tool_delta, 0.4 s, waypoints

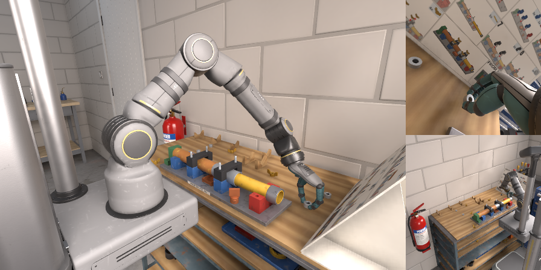R 283 362 527, -1 100 0, 55 0 -84, 14, tips 13 25 104, 18 51 105, 3 51 106. Base. Camera 411, -1 28 96, 100 4 0

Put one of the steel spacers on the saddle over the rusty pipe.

R487417440500500478486t500510497i500496499m500494497 B500500500
